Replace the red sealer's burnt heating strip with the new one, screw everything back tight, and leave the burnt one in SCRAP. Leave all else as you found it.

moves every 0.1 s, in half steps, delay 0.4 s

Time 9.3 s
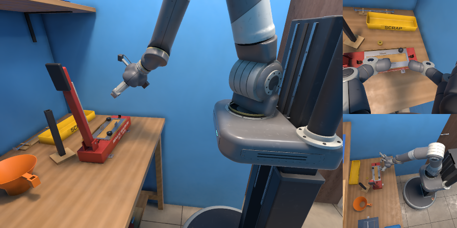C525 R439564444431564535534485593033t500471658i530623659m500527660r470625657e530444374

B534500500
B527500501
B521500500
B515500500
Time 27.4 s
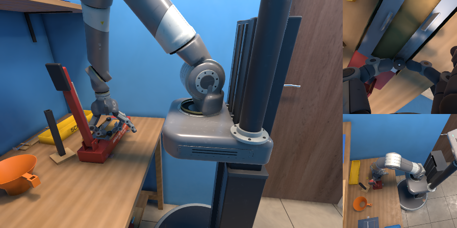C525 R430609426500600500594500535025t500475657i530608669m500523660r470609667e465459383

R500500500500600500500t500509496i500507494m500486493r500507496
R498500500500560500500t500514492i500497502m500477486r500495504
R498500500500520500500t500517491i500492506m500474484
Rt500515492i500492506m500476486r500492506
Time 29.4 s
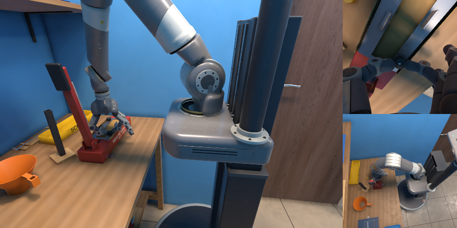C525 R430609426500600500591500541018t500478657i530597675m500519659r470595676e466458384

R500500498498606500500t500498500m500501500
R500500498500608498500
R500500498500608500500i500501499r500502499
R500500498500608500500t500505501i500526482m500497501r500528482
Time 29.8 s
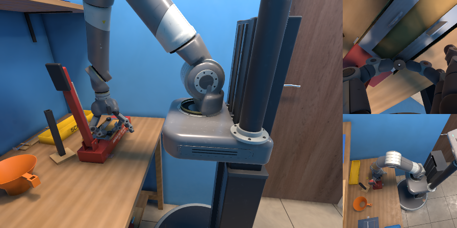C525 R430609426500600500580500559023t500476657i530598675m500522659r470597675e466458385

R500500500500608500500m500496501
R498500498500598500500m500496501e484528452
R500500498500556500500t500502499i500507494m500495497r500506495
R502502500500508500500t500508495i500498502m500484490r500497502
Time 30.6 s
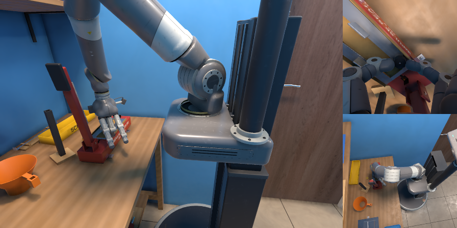C525 R429609425499600500560500420021t500477658i530623659m500521661r470623658e459467365

R501500504500414500500t500512494i500492506m500479489r500492505
R501500504500412500500t500511494i500492505m500481490r500492505
R501500504500412500500t500510495m500483491r500492505
R499500506500414500500t500507497i500499501m500487494r500495503
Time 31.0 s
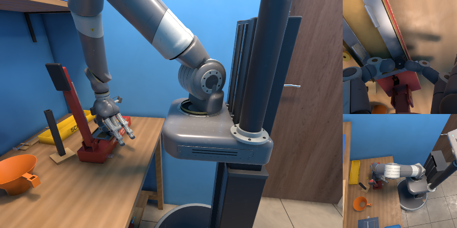C525 R429609425500600500589500454018t500478657i530617664m500519659r470615664e461464371

R499500506500414500500t500502499i500503498m500495498r500501500e515486546
R499500506500420500500t500499500i500504498m500501500r500505497
R499500504500454500500t500498500m500502500
R499500504500498500500t500497500m500503500
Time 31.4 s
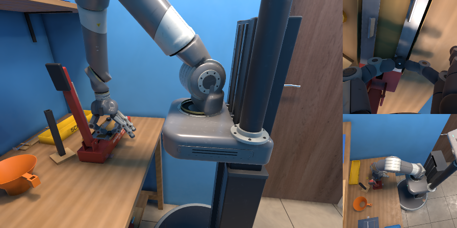C525 R430609425500600500599500510018t500479657i530608670m500519659r470607670e464460380

R500502502500550500500m500503500
R500502500500590500500
R500500498500606500500t500499500
R500500498500608500500
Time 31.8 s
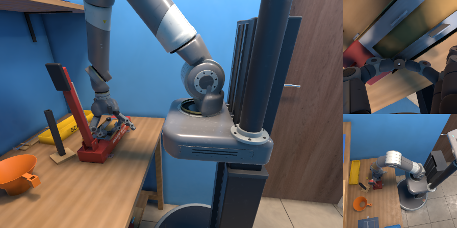C525 R430609426500600500575500566021t500476657i530608670m500521660r470608670e467457387

R500500498500608500500i500503498r500501499
R500500498500608500500t500505501i500516487m500496500r500515488
R500500498500608500500e482526453
R500500498500600500500m500496501
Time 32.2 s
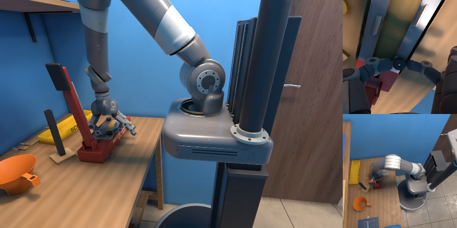C525 R430609426500600500599500515026t500474657i530609670m500523660r470609669e464460380

R500500500500558500500t500502498i500505495m500495497r500504497
R500502500500506500500t500509494i500499500m500483490r500497503
R502502502500460500500t500515490i500495504m500474483r500493506
R502500502500426500500t500515492i500493505m500476486r500492506
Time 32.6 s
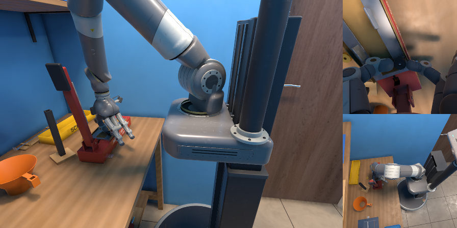C525 R430609425500600500577500436023t500476658i530619662m500522660r470619661e460465369

R502498502500414500500i500494504r500492506
R500498502500412500500t500514493i500496503m500478488r500492506
R500498502500414500500t500513494m500479489r500492505
R501498504500414500500t500511494i500501499m500481490r500492505
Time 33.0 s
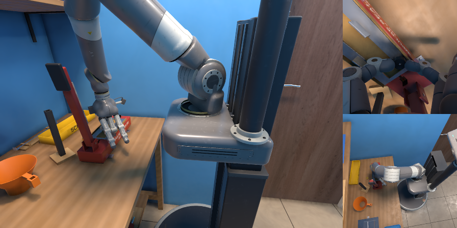C525 R429610425500600500568500427018t500478656i530617664m500519659r470621660e459467367

R501500504500414500500t500510495m500482491r500492505
R501500504500414500500t500507497m500487494r500495503
R501500504500414500500t500503499m500495498r500501500
R499500504500420500500t500499500m500501500r500505497
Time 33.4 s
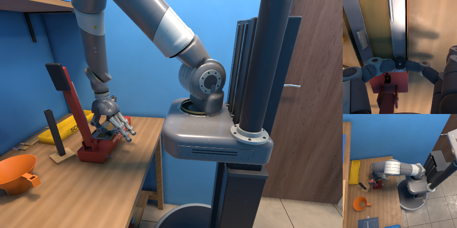C525 R430609425500600500599500485018t500479657i530607671m500519659r470611667e463462376

R499500504498456500500t500498500i500505497m500502500
R499500504498498500500t500497500m500503500
R500500502500550500500r500501499
R502500500500590500500
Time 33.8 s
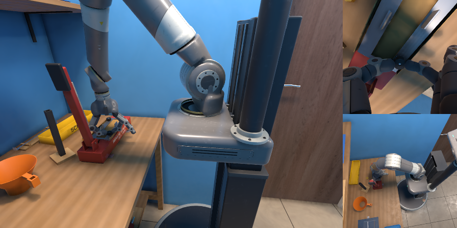C525 R430609426500600501587500550018t500478657i530603673m500520659r470605671e466458384

R501500496500606500500t500499500e483516458
R500502498500610500500
R500502498500610500500
R500500498500608500500t500504501i500517486m500496501r500515489
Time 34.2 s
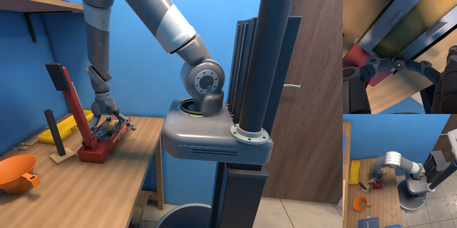C525 R430609426500600500585500553024t500475657i530607671m500522660r470609668e466458385

R500500498500606500500t500505501
R500500500500598500500m500495500r500513490
R500500500500562500500t500506497i500507494m500490494r500502499
Rt500512493i500501499m500480487r500494505
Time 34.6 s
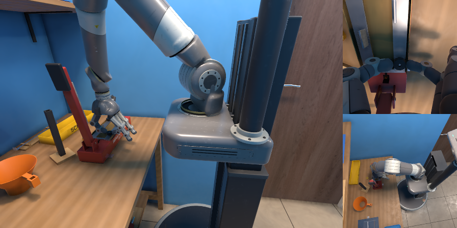C525 R430609426500600500596500473025t500474657i530608670m500523660r470609668e462462374

R500500500500502500500t500514491i500496503m500476485
Rt500512493i500493506m500479488r500490508
Rt500512494i500494505m500479489r500494505
Ri500496503m500480490r500496503
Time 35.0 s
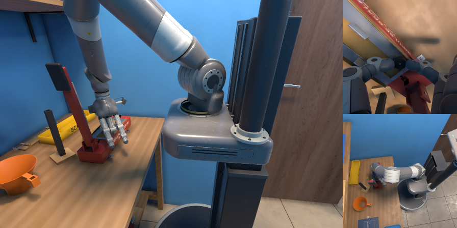C525 R429609425500600500558500418020t500477658i530619662m500521661r470624657e459468364

Rt500510495i500496502m500482491r500497502
Ri500498501m500483491
Rt500509496i500499501m500485493
Rt500508496i500495503m500486493r500499501
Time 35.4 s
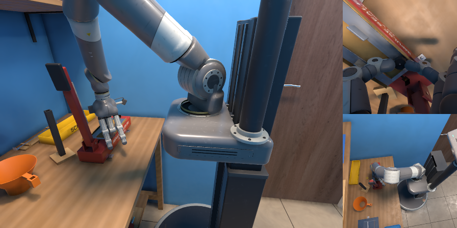C525 R429609426500600500557500418018t500479657i530612667m500520659r470611668e458468364

Rm500487494r500499501
Rt500507497i500497502m500488494r500499500
Rt500506497i500498501
R500498500500480500500i500498501m500489495
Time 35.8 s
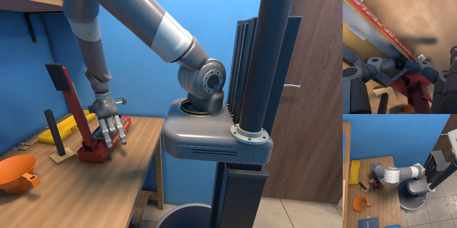C525 R429609426500600500557500418018t500479657i530608670m500520660r470608670e458468364

R502498500500444500500i500499500r500495503e513478534
R502500502500418500500i500499501r500493504
R500500502500412500500i500498501
R500498502500412500500t500506497
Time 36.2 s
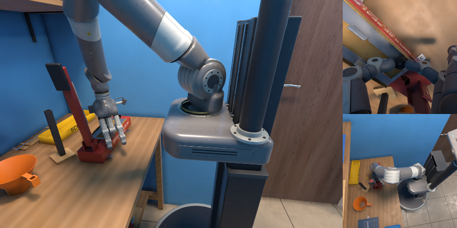C525 R429609425500600500559500419018t500478658i530604673m500520660r470607671e458468364

R500498502500412500500i500501499r500497501
R500500502500412500500i500500499
R500500502500412500500i500499500r500498501
R501498504500412500500t500503499m500494498
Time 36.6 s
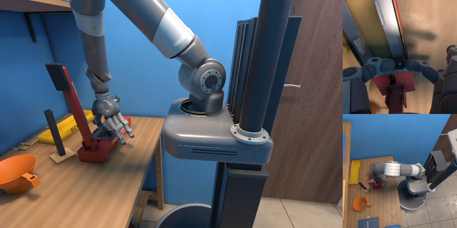C525 R430609425500600500594500467018t500478657i530601674m500520660r470601674e461463372

R501498504500412500500t500501500i500500501m500499500r500501500
R500500502500436500500t500499500i500501500m500501500
Rt500498500m500503500
R500500502500524500500t500497499m500504499
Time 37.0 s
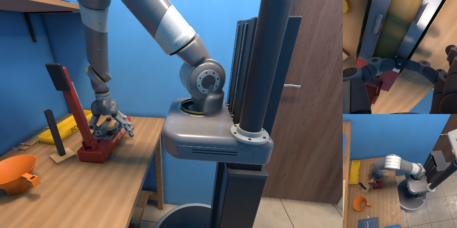C525 R430609426500600500594500534018t500478657i530600674m500520660r470598675e465459381

R500500500500574500500t500497499
R502500498500602500500m500502500
R502500498500608500500e483518458
R500500498500608500500i500510493r500512493
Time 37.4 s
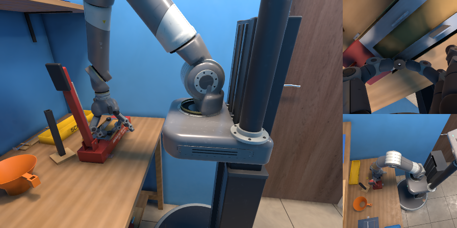C525 R430609426499600500577500564023t500476658i530601674m500522661r470599675e467457386

R500502500500608500500t500500501i500514491r500515491
R500500498500608500500t500505501i500522484m500495500r500523483
R498500498500608500500
R498500500500580500500m500495500r500511491
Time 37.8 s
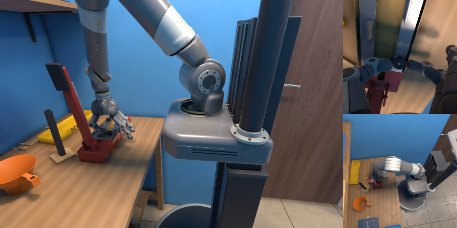C525 R430609426500600500600500493028t500473657i530601674m500524660r470600675e464460378

Rt500502498i500503497m500495497r500504497
R502500500500482500500t500508495i500495504m500484491r500495504
R502500500500440500500t500514492i500493506m500475485r500492506
R500500502500418500500i500492506m500477486r500493506
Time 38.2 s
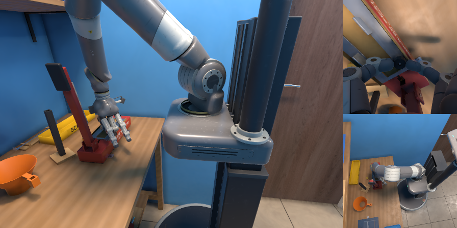C525 R430609425500600500570500428023t500476658i530621660m500522660r470620661e459466366

R500500502500412500500t500514493i500492506m500478487r500492506
R500498502500412500500t500513494i500492506m500479489r500492506e518474549
R500500502500414500500t500511495i500492505m500481490r500492506
R501500504500414500500t500510495i500492505m500483491r500492505
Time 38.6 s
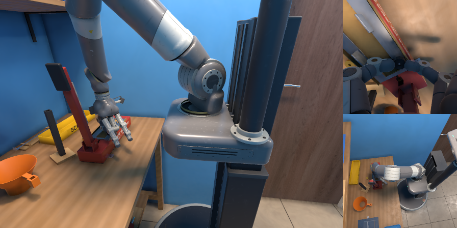C525 R430609425500600500579500439018t500478657i530619662m500519659r470618662e460466367

R501500504500414500500t500509496i500492505m500484492r500492505
R501500504500414500500t500504498i500499501m500492496r500498501
R499500504500414498500t500501500i500504497m500499500r500505497
R499500504500436498500t500499500m500501500
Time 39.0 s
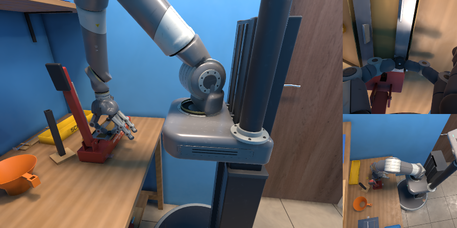C525 R430609425500600500600500502017t500478657i530609669m500519659r470610668e463461377

R498500502500476500500t500498500m500502500
R500500502500524500500t500496500i500502499m500503500
R502502500498570500500
R502502498500598500500
